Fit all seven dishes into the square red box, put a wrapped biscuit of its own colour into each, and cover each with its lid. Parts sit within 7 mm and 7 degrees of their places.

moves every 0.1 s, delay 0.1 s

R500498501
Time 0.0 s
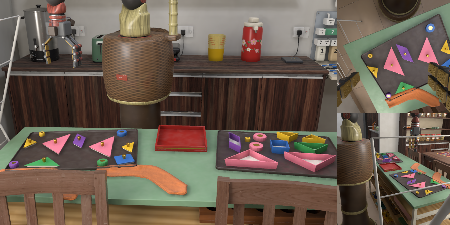C521 R390587606500600500593500464132e425437665

B499502500
B498507500
R501499502 B495514500
B493522500
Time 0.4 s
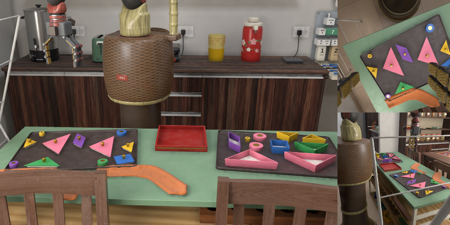C521 R392587606500600500593500464132e428437665

B490530500
B488536500
B486541501
B485546501
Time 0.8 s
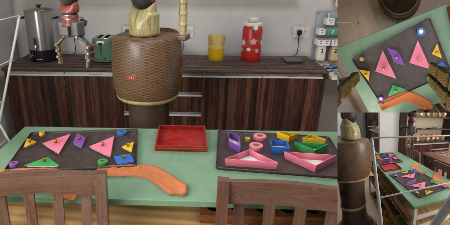C521 R408587605500600500593500464132e443437664

B483550501
B482553500
B482555500
B481557500
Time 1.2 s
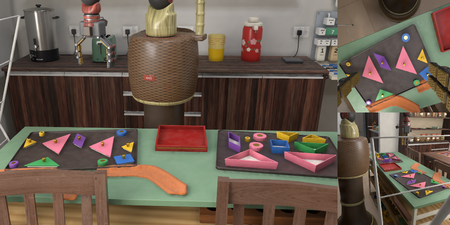C521 R430587604500600500593500464132e465437663

B481557501
B482555501
B483552501
B483550500
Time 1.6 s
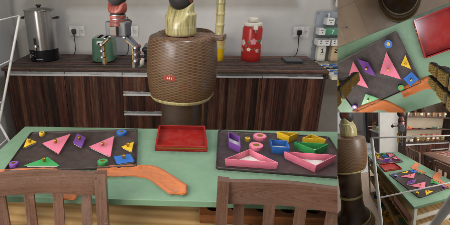C521 R453586603500600500594500465132e484437662

B484546500
B486540500
B489534501
B491528501
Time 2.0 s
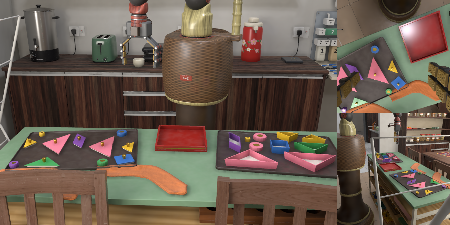C521 R474586602499600500594500465132e508437661

B493521500
R499499501 B495514500
hold
hold
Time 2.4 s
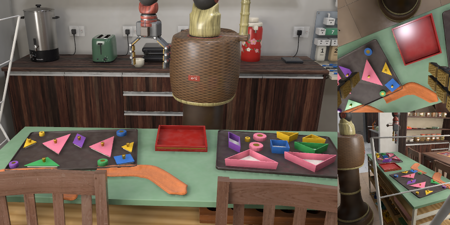C521 R481587602499600500594500465132e514437661

hold
hold
hold
hold
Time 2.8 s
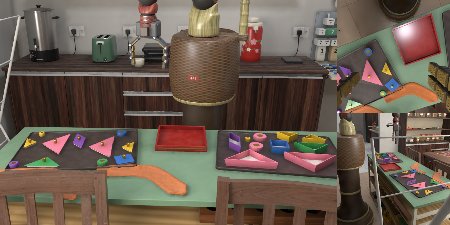C521 R480587602500600500594500465132e515437661

hold
hold
hold
R511503496500499500460
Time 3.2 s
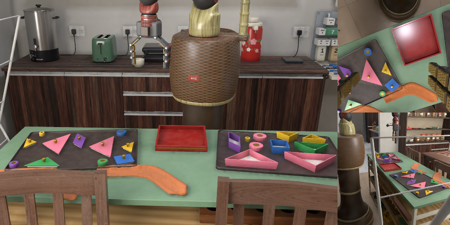C521 R480587602500600500594500465132e515437661

R524509490500498500460
R538516484500495500460
R547519479500491501500
R553521477500487501500
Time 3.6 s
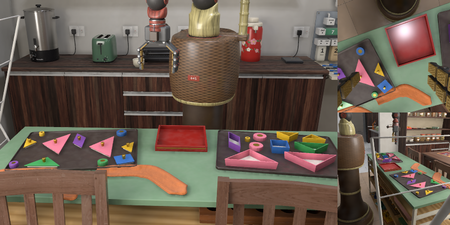C521 R494593596499600501596501472126e520440654

R555522476499485500460
R555523477499484500460
R554523476499483500460
R554523476499482500460
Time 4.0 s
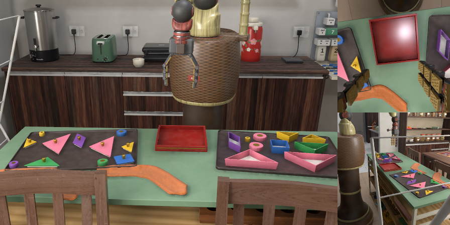C521 R517603585497600501600503494091e531447643

R554524476499483500460
R554524476499483500460
R553525476499483500460
R553526477499483500460
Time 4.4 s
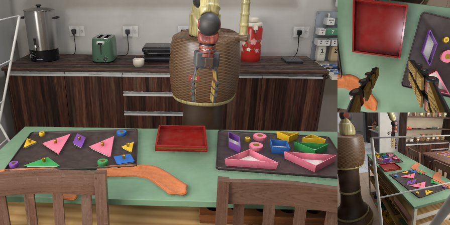C521 R540614574496600500598504518055e543457632

R552528477499483500467
R551529477499483500500
R550530477499483500500
R548531478499483500500
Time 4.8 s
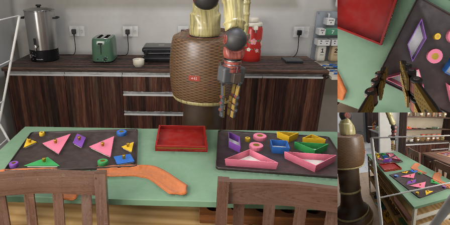C521 R562627564494600499591506541021e557470623

R545531479498485500500
R539530482498488500500
R532528486499491499500
R524524490499494499500
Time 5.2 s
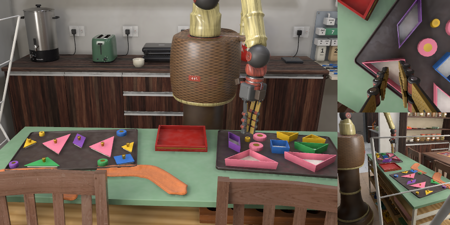C521 R579640557494600497582507557022e568484617

R518520492
R512515494
R507511497
R503505499
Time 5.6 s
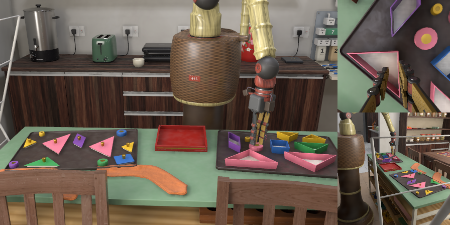C521 R585648554494600497581507559022e572492615

R501500500
hold
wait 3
R499497502
R499496503
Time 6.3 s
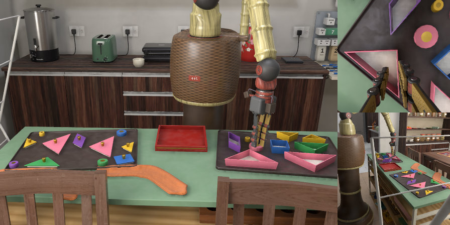C521 R585648553495600496581507559022e572492614

hold
hold
hold
R503506500500499500500
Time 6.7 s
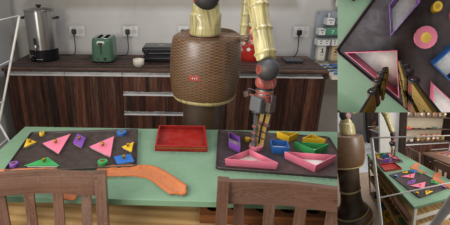C521 R585648554495600496581507559022e572492615

R507514499
R506520501
R503520501
R500517502
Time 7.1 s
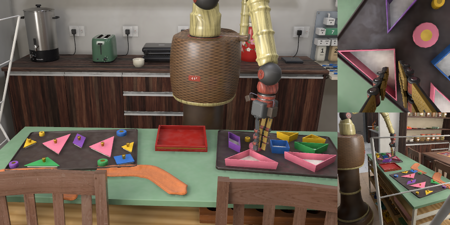C521 R587654553494600496580507559022e574499613

R499512502499500500478
R498506501
R499501501
hold
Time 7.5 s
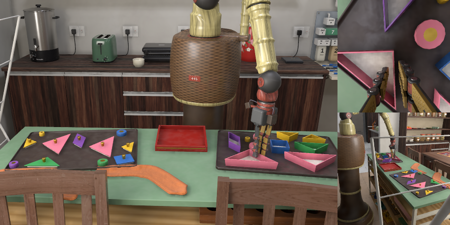C521 R587660553494600496580507559021e574502612

hold
hold
hold
hold
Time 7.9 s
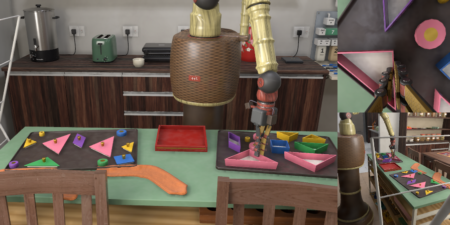C521 R587660553494600496580507559003e574502612

hold
R499485501
R498471502
R492461504
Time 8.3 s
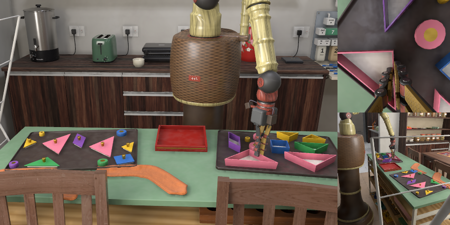C521 R587657553494600496580507559002e574498613

R483462512501499500500
R467469520
R452478528500498500500
R443488534500497500500
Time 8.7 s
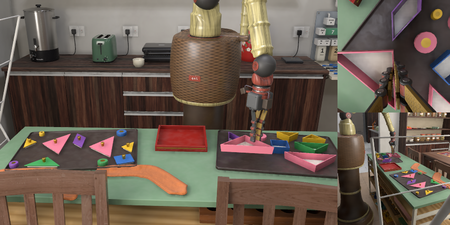C521 R578643559495600496580507560002e565483618

R441493534500497501500
R442497535501497501500
R443498535501497501500
R444499534500497501500
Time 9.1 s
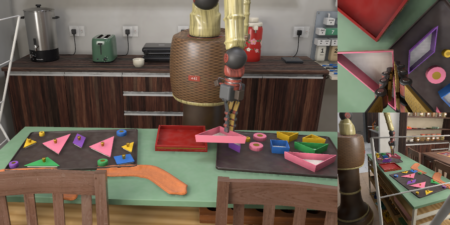C521 R553641573496600495577506564002e550476621

R445500532500497501500
R451502530
R458504526501498501500
R466507520
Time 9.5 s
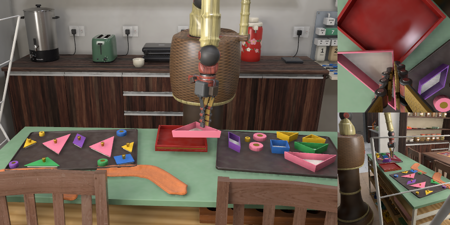C521 R534642584496600495575507566002e539474623

R474510515500499501500
R484511510
R491509505
R496505503
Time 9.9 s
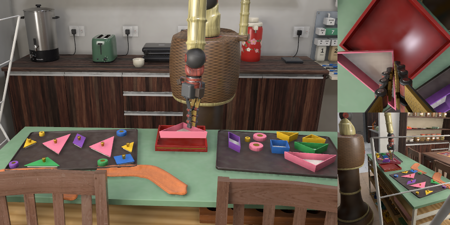C521 R522647590495600495573507568002e530478623

hold
hold
hold
R499504502
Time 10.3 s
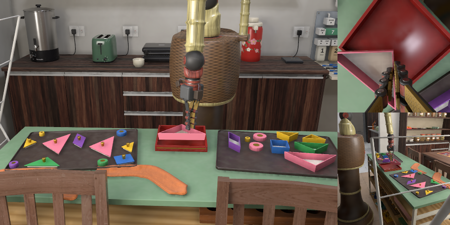C521 R521648591495600495573507568002e530479624

R498509502
R498513502
R499512501
R500512502
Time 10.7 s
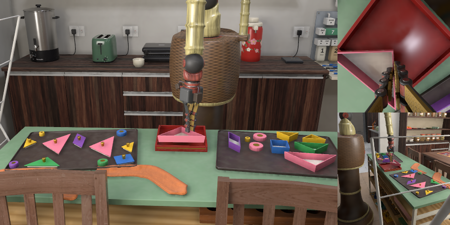C521 R521653591495600496573507568002e529484622

R500511502
R500510502
R500507501499500500510
R500503501499500500507
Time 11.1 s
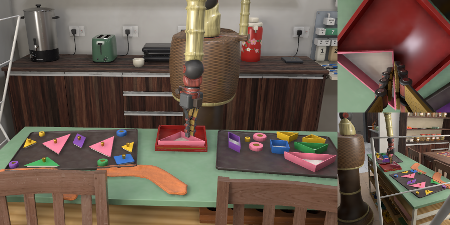C521 R521658591495600495573507568002e529488621

hold
hold
hold
R499499502
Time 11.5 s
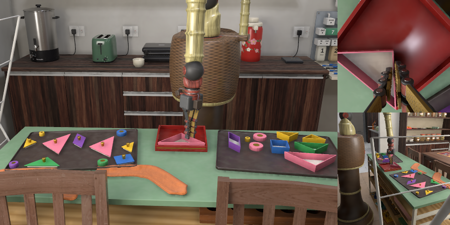C521 R521659591495600495573507568013e529489622

hold
hold
hold
R500486501
R503474501500500500509
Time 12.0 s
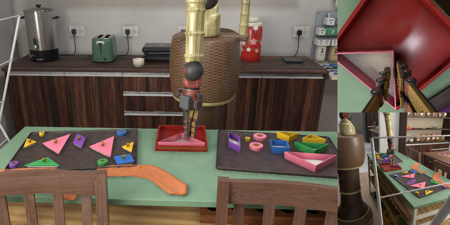C521 R521659591495600495573507568013e529487622

R517465498500499500500
R533466499500497500500
R548473496500494500500
R557483495501492500500
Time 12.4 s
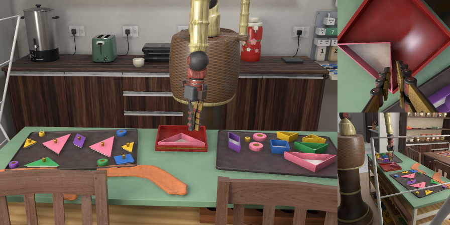C521 R530645590495600494571508570019e539475625

R561492494501490500500
R562496494500489499500
R562498495500489499500
R562498494500489499500
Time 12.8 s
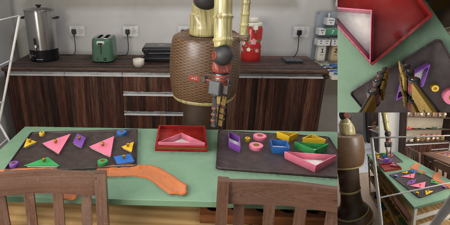C521 R556642587495600494561507579022e557474625

R562499494500489499500
R562499495500488499500
R562499494500488499500
R562499494500489499500
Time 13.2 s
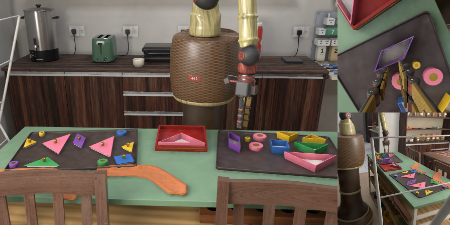C521 R582642584496600494547507588022e574476626

R562499494500489499500
R562499494500489499500
R562499494500489499500
R561499494500489499500
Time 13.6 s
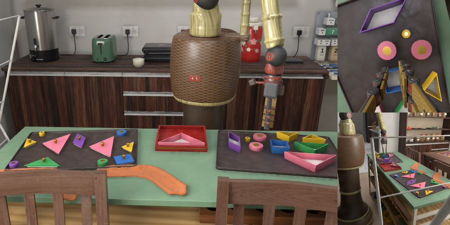C521 R608642581497600494533507594022e590480629

R559499494500489499500
R555501494500490499500
R549503496500493499500
R542503496500495499500
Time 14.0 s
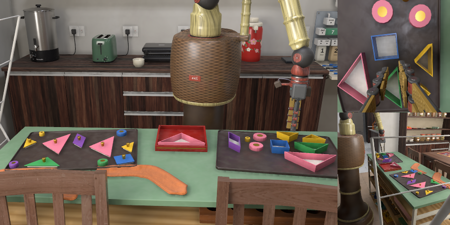C521 R632643578498600494519507598022e602487631

R533505497500497499500
R525507498
R516509500499499499500
R509507500
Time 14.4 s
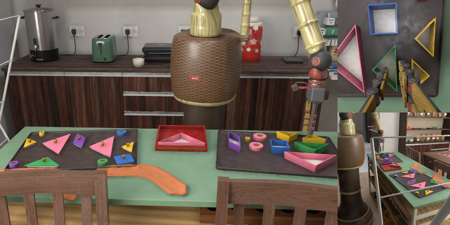C521 R646647577498600494515506599022e608494631

R502503500
R500500501
hold
hold
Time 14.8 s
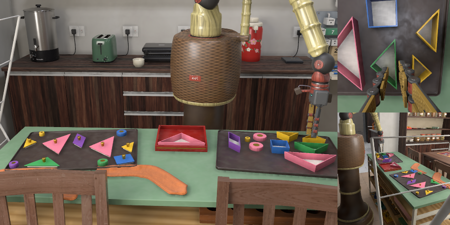C521 R647648577499600493515507599022e608495631

R500506502
R500515502
R499520502
R500518501
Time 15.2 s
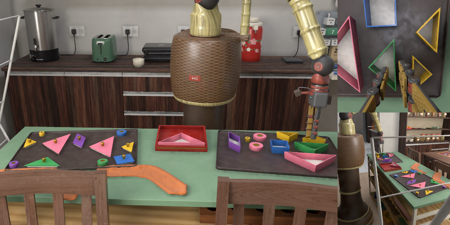C521 R647653577499600493515507599022e609500630

R499515502
R499510502500500499478
R499504502
R499501501
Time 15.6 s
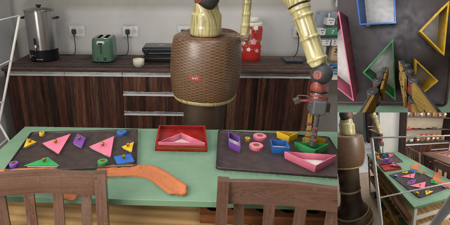C521 R647659577499600494515506599022e610504629

hold
hold
hold
hold
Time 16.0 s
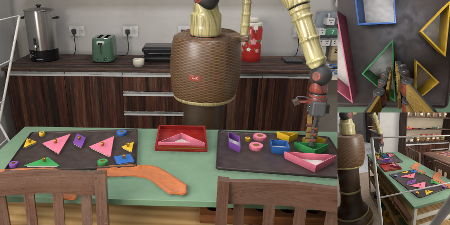C521 R647660577499600494515506599003e610505629

hold
hold
R500485502
R499472502
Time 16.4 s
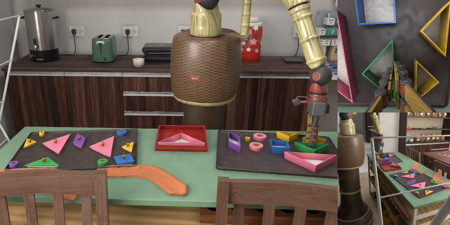C521 R647660577499600494515506599002e610503630

R494462502499501500500
R483463505500503500500
R466469509500508500500
R451478513501513501500
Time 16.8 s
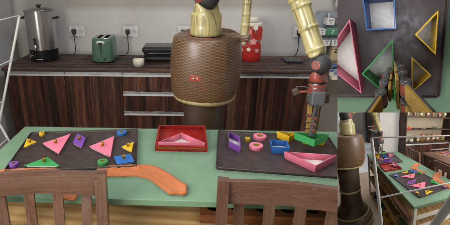C521 R643646578500600493518507598002e604489632

R441487517501521501500
R438492517500528501500
R437496518500531501500
R437497518500531501500
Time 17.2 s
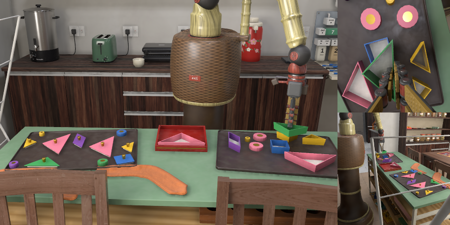C521 R619641584497600494548507587002e592479632

R437498518500532501500
R437498517500532501500
R438498517500532501500
R438498517500532501500
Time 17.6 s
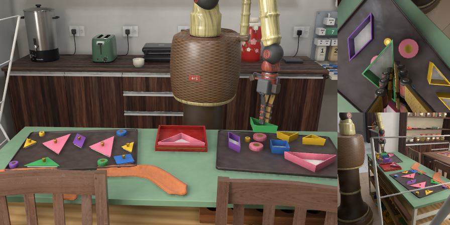C521 R596641590495600495578507562002e582476631

R438499518500532501500
R437499518500532501500
R437498517500532501500
R437498517500532501500
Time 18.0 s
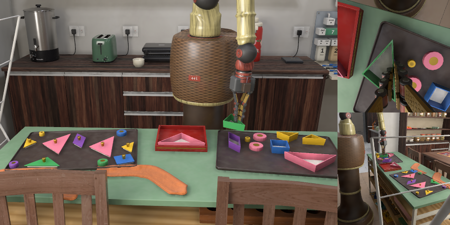C521 R567641598494600499599506514002e561473630

R438498517500532501500
R438498517500532501500
R438498517501532501500
R438499517501531501500
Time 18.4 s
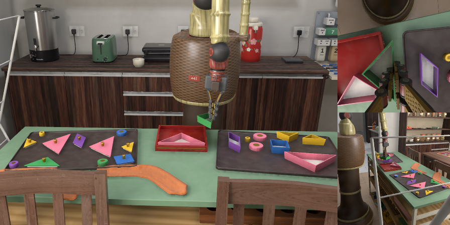C521 R544641603494600501596506474002e547472632

R440500515500530502500
R443501514500527502500
R449502514500520501500
R456504511500513501500
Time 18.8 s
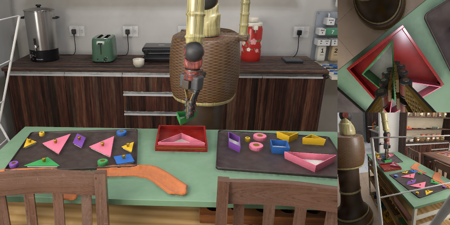C521 R516642611495600504575507434002e524473636

R465507509500508501500
R473510506500504501500
R483511504
R491509502500500501500
